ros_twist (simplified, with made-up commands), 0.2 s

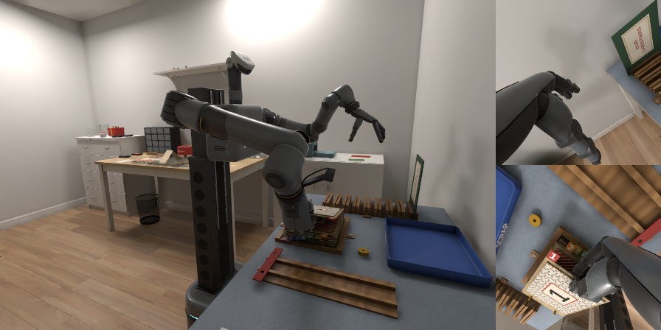R 501 -411 85, 1 96 -28, 2 -28 -96, 0, tips 17 37 123, 24 54 125, 6 54 124, -14 43 57. L 599 154 233, 0 0 -100, -100 0 0, 96, tips 17 13 122, 29 -106 123, 6 -107 125, -18 -107 121. Base. Camera 655 -1052 348, -46 87 -19, 89 46 -3

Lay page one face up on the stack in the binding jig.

right_twist: {linear: {x: -0.002, y: 0.009, z: -0.006}, angular: {x: -0.60, y: -0.02, z: 0.00}}
right_gripper: {position: 0.001}
right_thumb: {thumb_x: -0.005, thumb_y: -0.036, thumb_z: 0.010}
right_index: {index_x: 0.003, index_y: 0.028, index_z: 0.008}
right_middle: {middle_x: 0.000, middle_y: 0.015, middle_z: 0.005}
right_ring: {ring_x: 0.000, ring_y: 0.000, ring_z: 0.000}
left_twist: {linear: {x: 0.000, y: 0.000, z: 0.000}, angular: {x: 0.00, y: 0.00, z: 0.00}}
left_gripper: {position: 0.096}
left_thumb: {thumb_x: 0.000, thumb_y: 0.000, thumb_z: 0.000}
left_index: {index_x: 0.000, index_y: 0.000, index_z: 0.000}
left_middle: {middle_x: 0.000, middle_y: 0.000, middle_z: 0.000}
left_ring: {ring_x: 0.000, ring_y: 0.000, ring_z: 0.000}
cmd_vel: {linear: {x: 0.000, y: 0.000}, angular: {z: 0.00}}
